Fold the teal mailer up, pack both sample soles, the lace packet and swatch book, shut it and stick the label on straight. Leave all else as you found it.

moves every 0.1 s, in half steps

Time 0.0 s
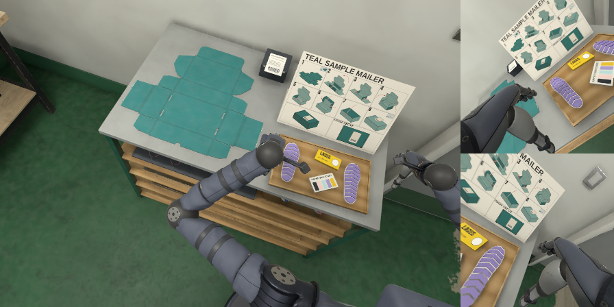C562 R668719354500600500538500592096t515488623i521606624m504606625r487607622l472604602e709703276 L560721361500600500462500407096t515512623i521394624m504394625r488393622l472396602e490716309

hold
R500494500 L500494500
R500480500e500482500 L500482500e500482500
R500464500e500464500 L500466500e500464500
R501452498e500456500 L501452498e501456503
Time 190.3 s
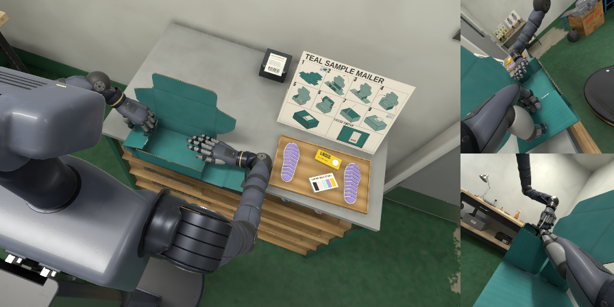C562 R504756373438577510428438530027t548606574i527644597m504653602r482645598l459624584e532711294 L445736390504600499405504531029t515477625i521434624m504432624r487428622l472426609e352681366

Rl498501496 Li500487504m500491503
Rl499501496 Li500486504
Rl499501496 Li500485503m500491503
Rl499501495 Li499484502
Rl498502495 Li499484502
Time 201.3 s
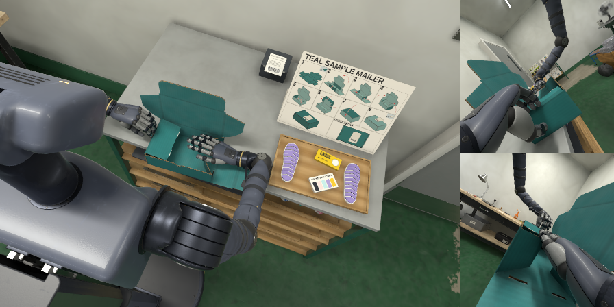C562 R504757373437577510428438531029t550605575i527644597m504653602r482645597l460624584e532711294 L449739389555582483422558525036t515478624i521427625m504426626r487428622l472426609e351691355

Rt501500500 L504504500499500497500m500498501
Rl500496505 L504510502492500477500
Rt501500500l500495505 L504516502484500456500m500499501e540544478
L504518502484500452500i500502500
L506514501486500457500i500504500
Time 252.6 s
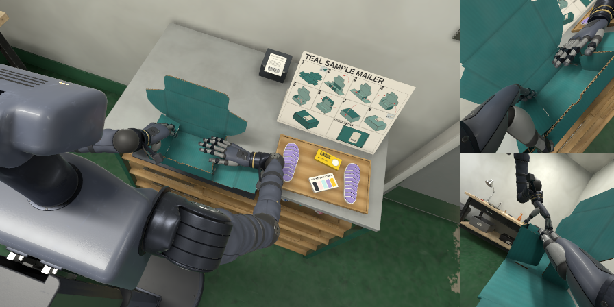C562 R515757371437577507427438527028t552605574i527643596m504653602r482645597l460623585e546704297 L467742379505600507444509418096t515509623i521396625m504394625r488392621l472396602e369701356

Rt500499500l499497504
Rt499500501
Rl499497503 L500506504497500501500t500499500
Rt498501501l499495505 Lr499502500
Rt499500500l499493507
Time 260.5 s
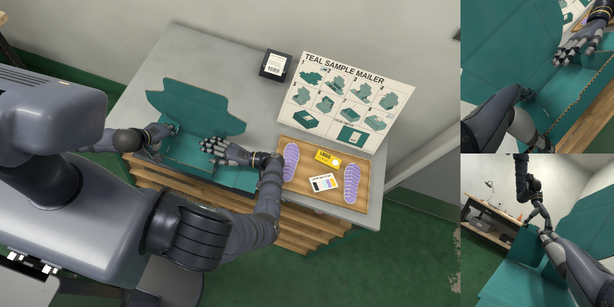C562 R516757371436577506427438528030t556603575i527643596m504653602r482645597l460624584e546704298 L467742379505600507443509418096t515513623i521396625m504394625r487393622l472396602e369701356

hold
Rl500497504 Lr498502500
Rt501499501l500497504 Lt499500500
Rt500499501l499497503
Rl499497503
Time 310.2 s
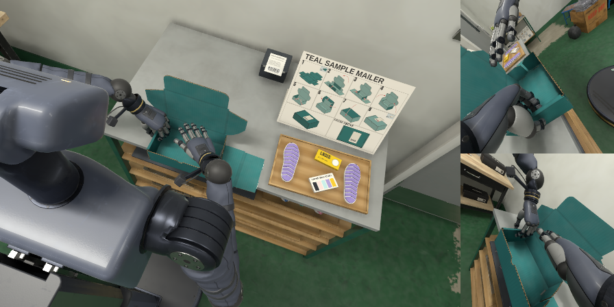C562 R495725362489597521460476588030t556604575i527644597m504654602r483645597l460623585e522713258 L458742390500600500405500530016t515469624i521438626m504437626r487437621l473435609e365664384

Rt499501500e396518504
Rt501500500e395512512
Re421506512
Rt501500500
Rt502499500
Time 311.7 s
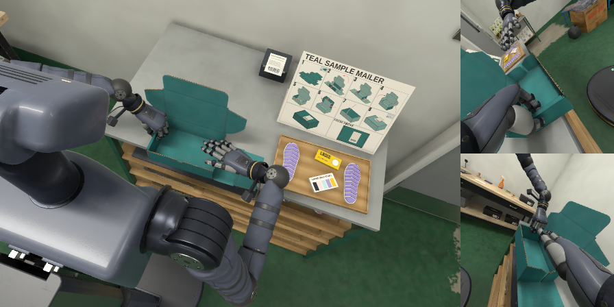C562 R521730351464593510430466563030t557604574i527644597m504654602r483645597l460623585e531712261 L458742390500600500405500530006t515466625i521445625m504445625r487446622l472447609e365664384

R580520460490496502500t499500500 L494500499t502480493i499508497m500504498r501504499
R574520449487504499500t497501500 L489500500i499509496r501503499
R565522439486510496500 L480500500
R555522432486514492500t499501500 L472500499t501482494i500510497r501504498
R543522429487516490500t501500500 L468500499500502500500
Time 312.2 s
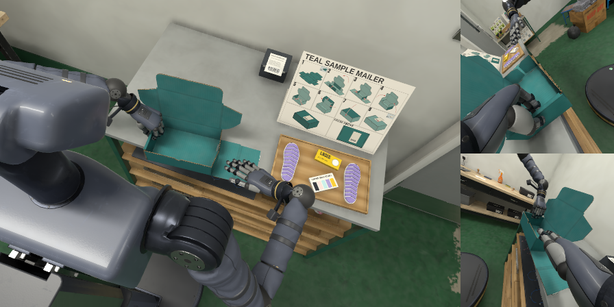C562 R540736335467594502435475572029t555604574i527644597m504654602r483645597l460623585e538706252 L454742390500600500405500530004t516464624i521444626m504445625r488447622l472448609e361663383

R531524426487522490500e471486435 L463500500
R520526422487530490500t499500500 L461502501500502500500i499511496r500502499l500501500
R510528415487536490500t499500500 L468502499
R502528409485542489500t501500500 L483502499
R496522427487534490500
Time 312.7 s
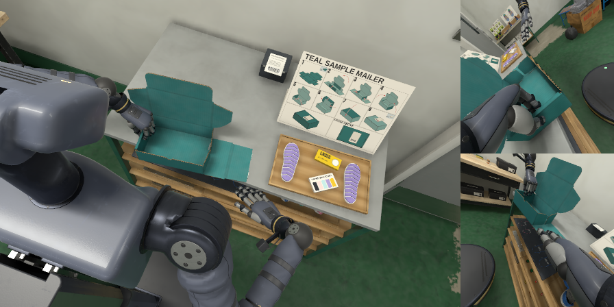C562 R544744312476597499460491591030t555604574i527644597m504654602r483645597l460623585e523700231 L446742390500600500405500531004t516464624i522444626m504445625r487447622l472449609e355662380

R498510464493516495500
hold
Lt499483494i498512495m500503499
hold
hold
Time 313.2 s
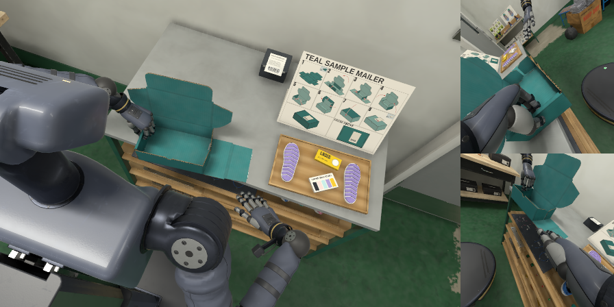C562 R544744310477597499463492593030t556604574i527644597m504654602r483645597l460623585e519699227 L446742390500600500405500531004t516464624i520445626m504445625r487447622l472449609e355662380

hold
R497500503
hold
hold
hold
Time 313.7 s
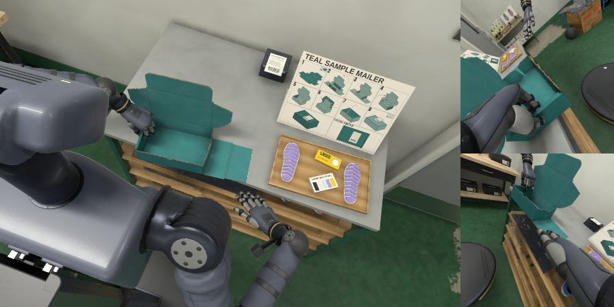C562 R543744310477597499463493593030t556604574i527644597m504654602r483645597l460623585e519699227 L446742390500600500405500531004t516464624i520445626m504445625r487447622l472449609e355662380

L499502502500504500500e505496504
L499500502500510500500
R500500500 L501502503500512500500
L502502501500510500500
L500500500500510500500
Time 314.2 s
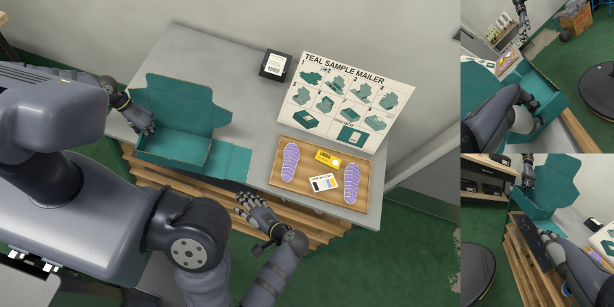C562 R543744310477597499463492593030t556604574i527644597m504654602r483645597l460623585e519699227 L446742390500600500408500539004t516464624i520444626m504446625r487448621l472449609e357662381

L500502500500512500500
L502502501500512500500t498483494m500501500r500502499
L500502500500510500500
L500502500500506500500
hold
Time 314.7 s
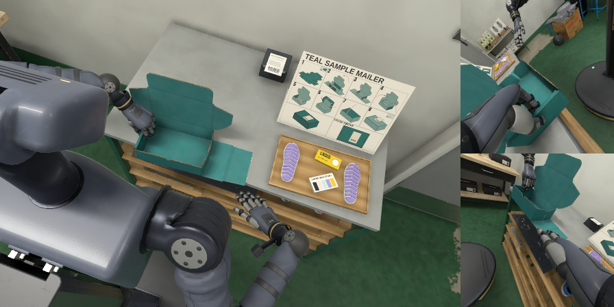C562 R543744310477597499463493593030t556604574i527644597m504654602r483645597l460623585e519699227 L447742390500600500411500546004t516464624i520444626m504446625r487450621l472449609e358663381

hold
L500502500500504500500
L500502500500508500500
L498502499499510502500t497484494i500513495
L499502497499510502500
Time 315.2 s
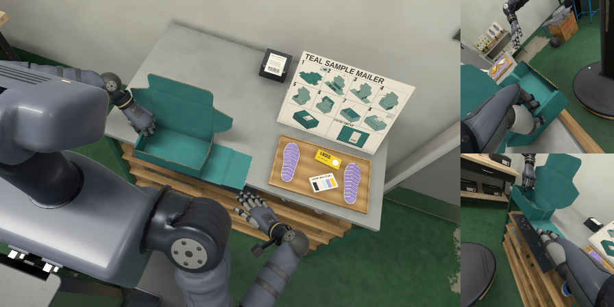C562 R543744310477597499463493593030t556604574i527644597m504654602r483645597l460623585e519699227 L446742390500600499414500551004t516464624i520444626m504446625r487450621l472449609e359663382

L499502497502510501500
L498502499502510501500
L498502499500510500500
L498502499500508500500
L498502499500506500500
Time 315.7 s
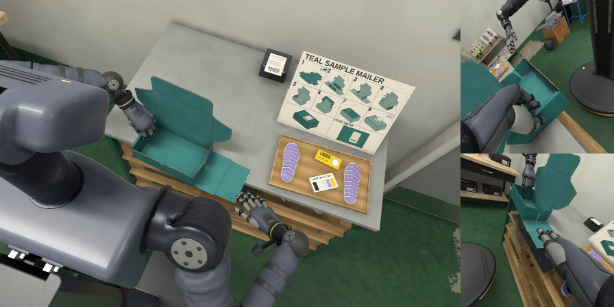C562 R543744310477597499463493593030t556604574i527644597m504654602r483645597l460623585e519699227 L446742390500600500419500558004t515464624i520444626m504445626r487449621l472449609e360663382

hold
L500502500
hold
R497502497500502500500 Lt496484494
R485518474498512499500 L501502503500498500500
R472536453496522498500 L500502504500496500500
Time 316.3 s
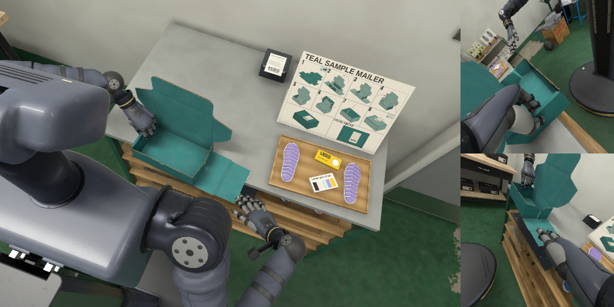C562 R541747306477597499469494595030t556604574i527644597m504654602r483645597l460623585e515698225 L447742390500600500418500558004t515464624i520444626m504445626r487449621l472449609e361664382

R466544453496526498500e429474463 L500502504500496500500
R466546464496524498500e455464459 L501502507500494500500
R471550481498522499500e477466466 L503502508
R477554497498520499500e492476477 L503502508500496500500
R476556505501520498500e499484487 L503502508500494500500
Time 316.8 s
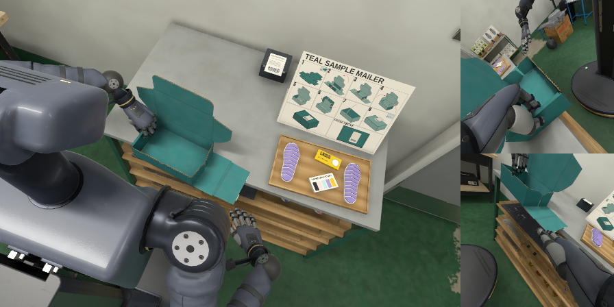C562 R533761300478598502490496599030t556604574i527644597m504654602r483645597l460623585e504691217 L447743391500600500416500554005t515465624i520445626m504445626r487448621l472449609e361664382

R472558510503518499500e489496495 L501502507
R467562510504518500500e488504503
R469560513506516501500e498504504 L500502504500498500500
R480536507e504502502
R494512504e502500501
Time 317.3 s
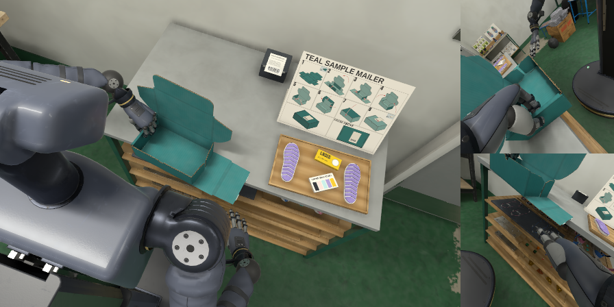C562 R526774302478597508503493600030t556604574i527644597m504654602r483645597l460623585e503691216 L447742392500600500415500553005t514465624i520445625m504445626r487447621l472448609e361664382

hold
L500502500
hold
R500498500
L500502500500498500500
L500502500500496500500
L500502500500492500500
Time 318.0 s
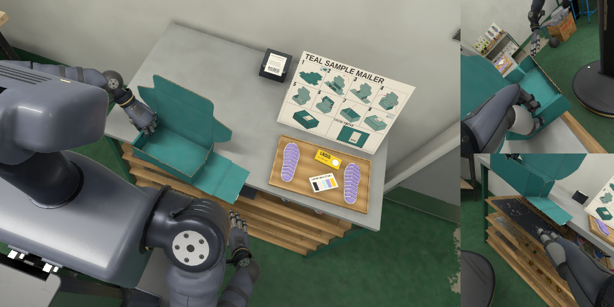C562 R526774302479597508502493600030t556604574i527644597m504654602r483645597l460623585e503690216 L447742392500600500415500552005t514465624i520445625m504445626r487447621l472448609e360663382

L500502500500492500500t499483494i500511496m501500500r501504498l499500500
L499502497500492500500
L499502497500492500500
L499500497499492502500
L499502497499492502500
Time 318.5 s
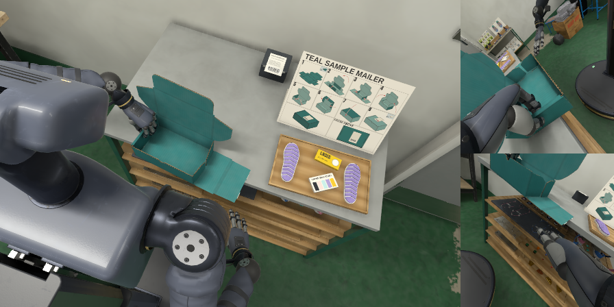C562 R526774303479597508502493600030t556604574i527644597m504654602r483645597l460623585e503690216 L447742392500600500411500546005t514465624i521446625m505445626r487447621l472447610e359663381

L500502500500492500500
L500502500500492500500
L499502497500494500500e497494501
Lt500483494i499509496l501502499
L500500500498498499500
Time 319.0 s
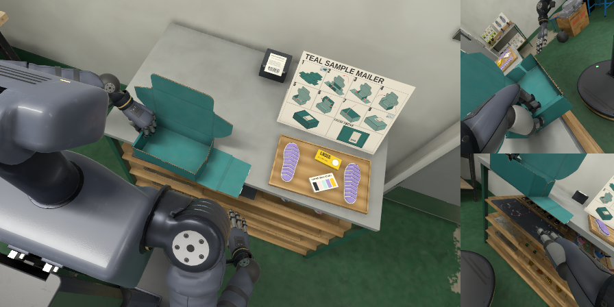C562 R526774303479597508502493600030t556604574i527644597m504654602r483645597l460623585e503690216 L447743391500600500409499541005t514466625i521446625m505445626r487447621l472448610e358662381

hold
hold
hold
hold
R503500499 L498500499
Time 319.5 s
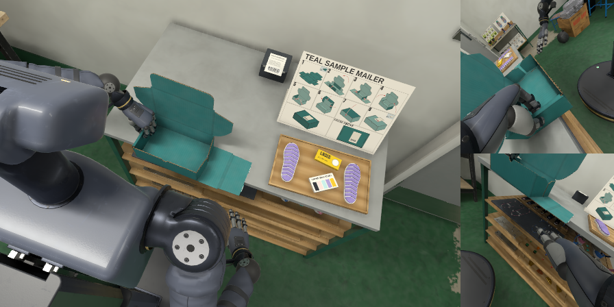C562 R526774303478597508502493600030t556604574i527644597m504654602r483645597l460623585e503690216 L447742391500600500409500541005t514465624i521446625m505445626r487447621l472448609e358662381

Lt501483494l500501500
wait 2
Lt500491498i500505498r500502499
Lt499500500i500501500r500500501l500500499
Lt500502500i500499500m500498500r500498500l500498500
Lt500502500i500497500m500497500r500497500l500497500
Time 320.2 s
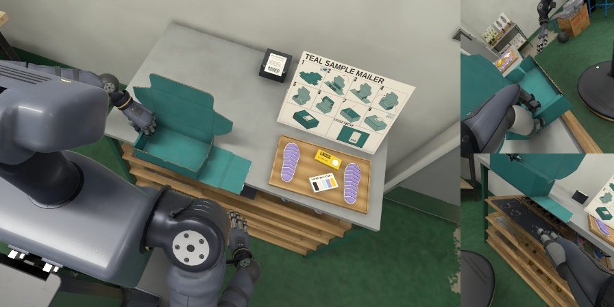C562 R527774302479597508502493600030t556604574i527644597m504654602r483645597l460623585e503690216 L447742391500600500409500540009t514468625i521444626m505444626r487446622l472447609e358662381

Lt500503500i500496500m500495500r500495500l500495500
Lt500507500i500491500m500491500r500491500l500491500
Lt500514500i500484500m500485500r500486500l500481500
Lt501517500i500480500m500484500r501483500l499479501
Lm500486500
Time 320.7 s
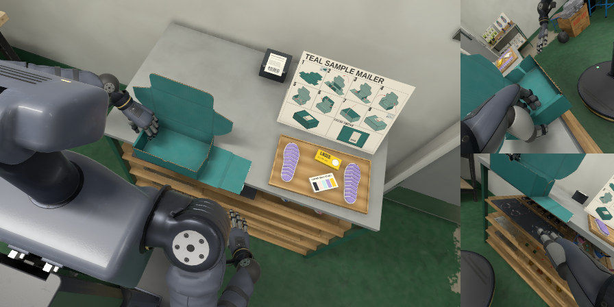C562 R527774302479597508502493600030t556604574i527644597m504654602r483645597l460623585e503690216 L447743391500600500409500540044t515483625i521424626m505426626r488428622l472424610e358662381

Lr500489500l501490499
Lt500502500
hold
hold
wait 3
L500488500500498500500
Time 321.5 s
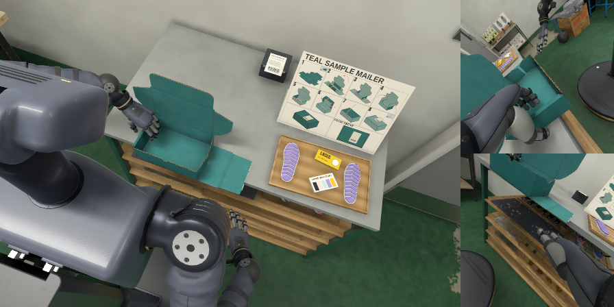C562 R527774302479597508502493600030t556604574i527644597m504654602r483645597l460623585e503690216 L447743391500600500409500540052t515487625i521420626m504420626r487420622l473418609e358662381

L500468500500494500500
L499454502500490500500
L500452500500486500500
L513466495500476500500
L538486488500464500500
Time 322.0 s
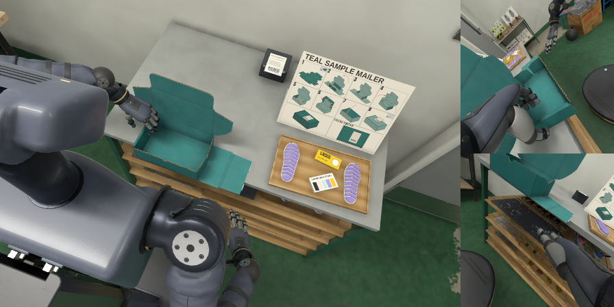C562 R527774302479597508502493600030t556604574i527644597m504654602r483645597l460623585e503690216 L448732391500600500404500528052t515487625i521420626m504420626r487420622l473418609e354657381

L559498479500458500500
L570502473500454500500e534538506
R503502503 L570504473500450500500e534568493
R512500518500498500500 L551510483500450500500e528568486
R518500534500496500500 L531522494501454498500
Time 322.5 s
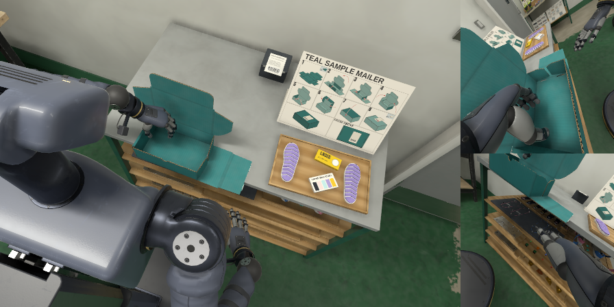C562 R528774304478597508502493600030t556604574i527644597m504654602r483645597l460623585e505692217 L464733385500600500401499485052t515487625i521420626m505420626r487420622l473418609e362668381

R514502543502498501500 L516558503501460498500
R504504547502502501500 L506588507500466500500
R492506549502506501500 L499592506500474500500
R485506546502508501500e492520523 L498578504502484501500
R489502526503506499500e497510512 L498556499
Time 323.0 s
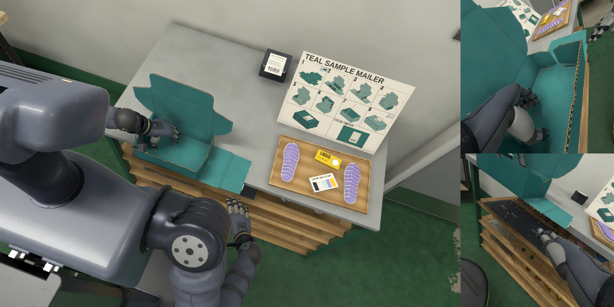C562 R528776317478597509505491600030t556604574i527644597m504654602r483645597l460623585e507698225 L467753386500600500409500458052t515487625i521420626m505420626r487419622l473418609e367684373

R497500507 L498538499
L500526500
L496530498t501497500m499499500
hold
L492530499t501495499i501499500m500497500
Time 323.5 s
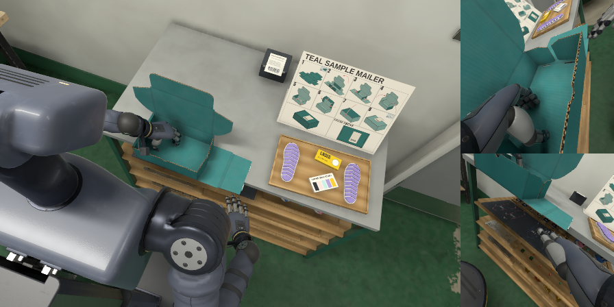C562 R527776317479597511505490599030t556604574i527644597m504654602r483645597l460623585e506699225 L467755386500600500409500458054t514491624i520421625m504421625r487419622l473418609e368685373

Lt502494499m500497500
Lt502493500
Lt502492501i501499501m500497501
Lt501494501i501500501m500499501
R502502505 Lt501491500i500503500m500501500
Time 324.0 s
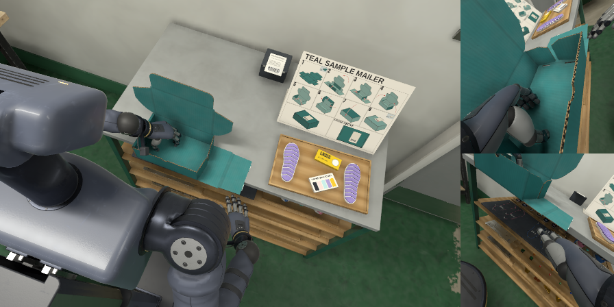C562 R527776317479597511505490599030t556604574i527644597m504654602r483645597l460623585e506699225 L467755387501600501409501458055t514490624i521420625m504420625r487419622l473418609e368685373

Lt501487500i500505500m500503500
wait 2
Lt501487499
Lt501490500i500503500m500499500
R504480510497498501500
R509448519497494501500 Lt501492500i500502500
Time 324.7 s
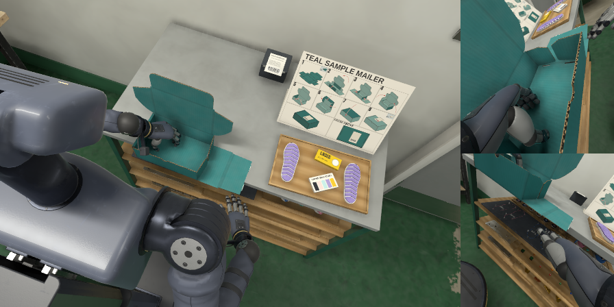C562 R527775318478597510505491599030t556604574i527644597m504654602r483645597l460623585e507699225 L467755386500600500409501458054t514490624i520420625m504422625r487419622l473418609e368685373

R518428519498486499500 Lt501493500
R523424512496476498500
R528424516497464501500 Lt501492500
R529426530499454502500e607490524 Lt501491500
R525430543501450503500 Li501503500
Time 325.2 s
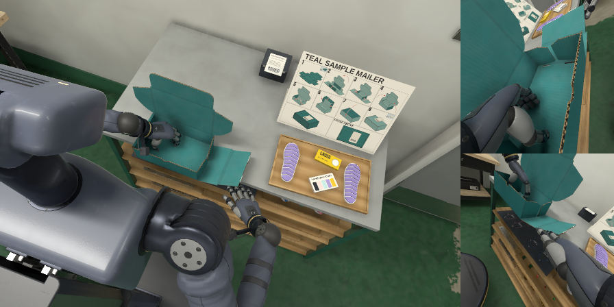C562 R533756321477597503482493598029t556604574i527642598m504653602r483645597l460623585e527695226 L467755386500600500409500458054t514490624i520420625m504422625r487419622l473418609e368685373

R517432557503448503500 Lt502490500
R503440564507450505500i499503496
R488450569508454508500i499503496
R473462569508462508500i500503497
R459476571506468507500i500502498
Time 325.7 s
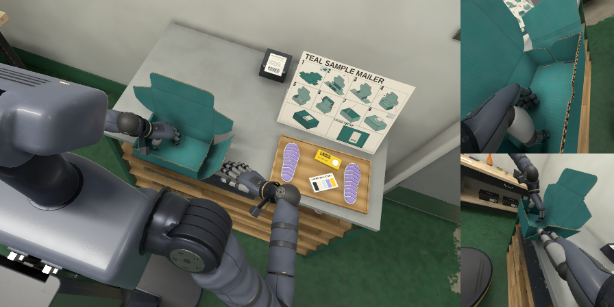C562 R532739338474596497438486577029t556604574i526643597m504653602r483645597l460623585e549696246 L467755387500600500409500458054t514490624i520420625m504422625r487419622l473418609e368685373

R448488567505474509500i501502498
R444494561503480508500
R456498542502486505500i501500500
R481500520i500498502
R517504492500504500500e494500484
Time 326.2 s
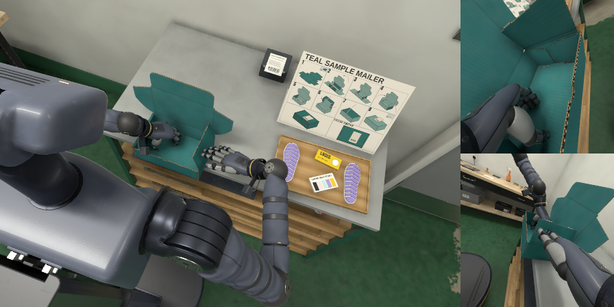C562 R520737350470595494427481565030t556604574i527645596m504653603r483645597l460623585e550701262 L467755387500600500409500458054t515490624i520420625m504422625r487419622l473418609e368685373

R547506466499514497500
R561510450498518495500 L493530497
R558514445496520494500
R548528442493522495500
R539544438493524495500
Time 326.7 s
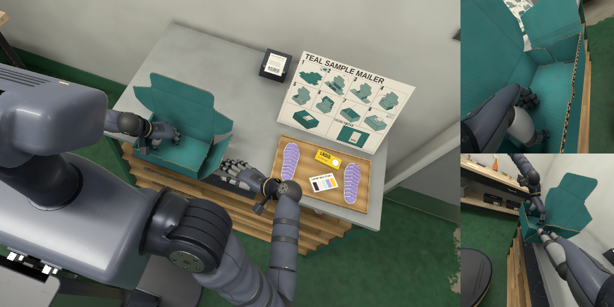C562 R533739338473596497437484576029t556604574i526643597m504653602r483645597l460623585e549696245 L467755387500600500409500458054t514490624i520420625m504422625r487419622l473418609e368685373

R545544445498518495500
R558528455505508498500
R570512473518490503500
R573500492535472510500
R561488524541466515500
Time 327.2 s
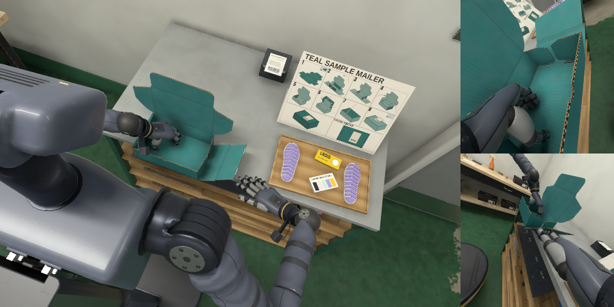C562 R550746326470595510438473574029t556604574i527643597m504653602r483645597l460623585e547693238 L467755387500600500409500458054t515490624i520420625m504421625r487419622l473418609e368685373

R541484557539468516500
R521478589534470517500
R507472621532470518500
R501478600522478514500
R499490548
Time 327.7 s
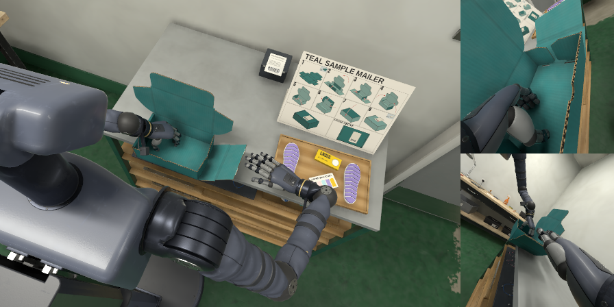C562 R555739348451583528429444543029t556604574i527643597m504653602r483645597l460623585e554700267 L467755387500600500409500458054t514490624i521420625m504421625r487419622l473418609e368685373

R500498511
hold
hold
Rt504497501i500498502m500499501
Rt519478513i498490511m500492507r500497503
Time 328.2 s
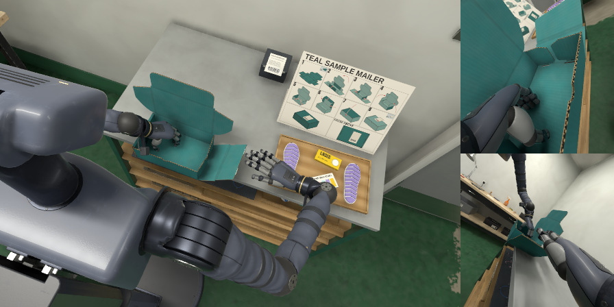C562 R555739350450582528429443541030t557603575i527643597m504653602r483645597l460623585e554700268 L467755387500600500409500458054t515490624i521420625m504421625r487419622l473418609e368685373

Rt520449532i497481518m500481516r501489510l502497504
Rt496423544i496473521m500466520r503480516l506491510
Rt451411537i496474516m500466515r504476516l510485514
Rt446433518i497482509m500477507r503474514l508489510
Rt459462502i499491504m500487502r502483508l505494505
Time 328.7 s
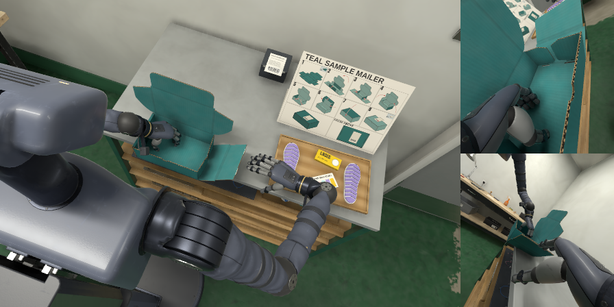C562 R555739350450582528429443541086t545512626i522612622m504615624r486621616l468611597e554700268 L467755387500600500409500458054t515490624i521420625m504421625r487419622l473418609e368685373

Rr501490504l503495504
Rt491494498
Rt496501500i500499500r500498500
R500506504t498513501i500491501m500491500r500490500l501493504
R498510506t499516501i500486501m500488500r500488500l500491505
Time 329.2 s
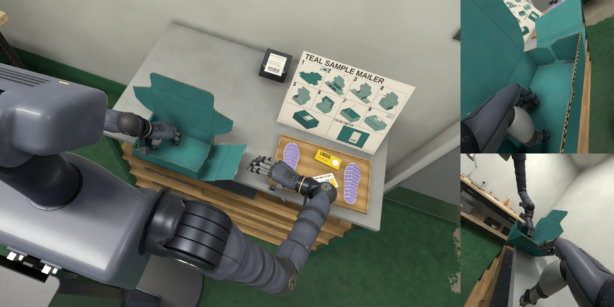C562 R554739350450582528429443541095t516493624i521602625m504604625r488604622l472603603e554700268 L467755387500600500409500458054t515490624i521420625m504421625r487419622l473418609e368685373

R495512507t499513500i500486501m500488500r500489500
R492510508t500511500i500488500m500488500r500489500l500491504
R489510511500498500500t500513500i500488500m500488500r500489500l500489503
R486508512t500513500i500489500m500488500r500489500l501489502
R484506513t500511500i500488500m500488500r500488500l500488500
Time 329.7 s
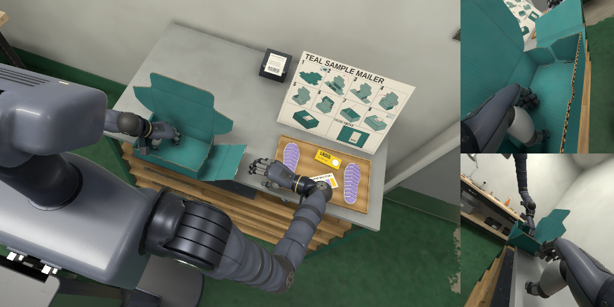C562 R552741352450582528429443541052t515515624i521581625m504583625r488584622l472585610e553701269 L467755387500600500409500458054t515490624i521420625m504421625r487419622l473418609e368685373

R480506511t500503500i500495500m500488500r500488500l500489500 Lt501491500
R477506512t500502500i500495500m500495500r500495500l500496500
R477504514t500502500i500497500m500496500r500496500l500496500
R471502516t500499500i500499500m499500500
R464502517t501507499i500496499m500496499
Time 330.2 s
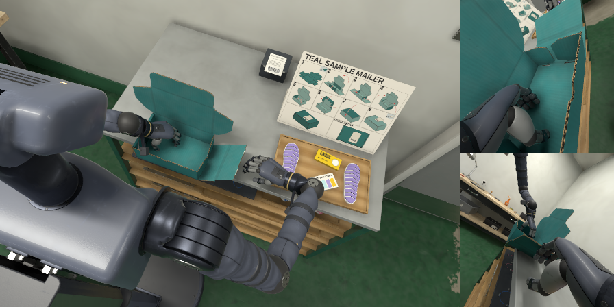C562 R545742355450582528429443541037t515520625i521572626m504572625r488573622l472575609e550703269 L467755387500600500409500458054t515490624i521420625m504421625r487419622l473418609e368685373

R464502519500492500500t500501500i500499500m500499500
R469498522500478500500t500508499i500496500m500498500
R474494521500474500500t499499500i500501500m500501500
R472490521500480500500i500501500m500501500
R469482517499490502500
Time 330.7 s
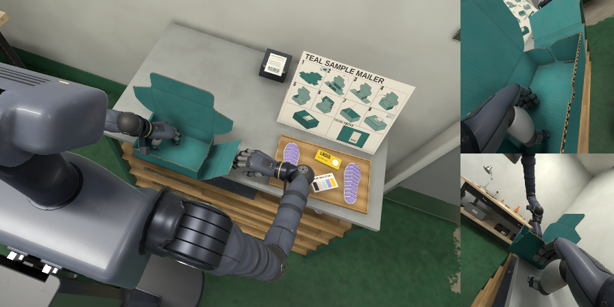C562 R536740359446582520423443529032t515524624i521571625m504571625r488572622l472574609e550704277 L467755387500600500409500458054t515490624i521420625m504422625r487419622l473418609e368685373

R468474514 Lt501489499
R465474516
R465474516
R466476518500500500500 Lt501490500
R464478517 Lt501491500
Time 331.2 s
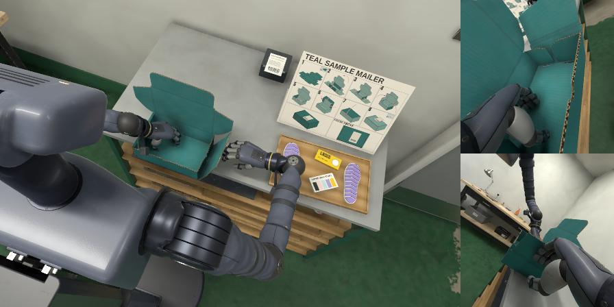C562 R526733362446582519423443528034t515523624i521571625m504571625r488572622l472574609e548705277 L467755387501600501409501458054t515490624i521420625m504421625r487419622l473418609e368685373

R465480516
R468486514
R470490515
R472492514
R472494514
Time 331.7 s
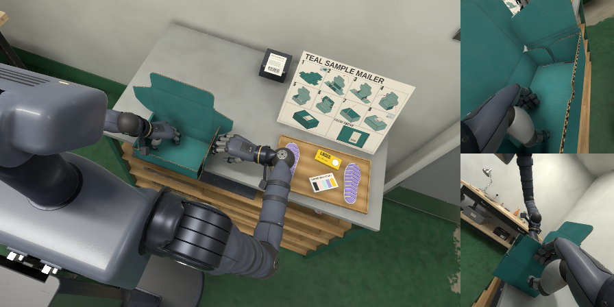C562 R517729366446582519423443528034t515523624i521571625m504571625r488572622l472574609e545707278 L467755387500600500409501458054t515490624i521420625m504421625r487419622l473418609e368685373

R472496514
R472500514
R472504514m499501501
R472508514
R473510512
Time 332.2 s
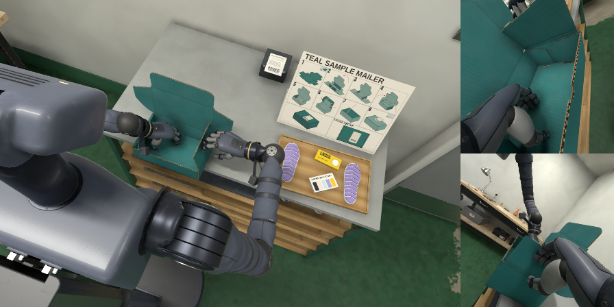C562 R509729368446582519423443528034t515522624i521571625m504571626r488572622l472574609e542709280 L467755387500600501409501458054t514490624i521420625m504421625r487419622l473418609e368685373

R475514513499500497500
R477520514496500494500m500502500
R477526512496500490500
R483530510494500484500i500501500m501501500
R488530508492500479500
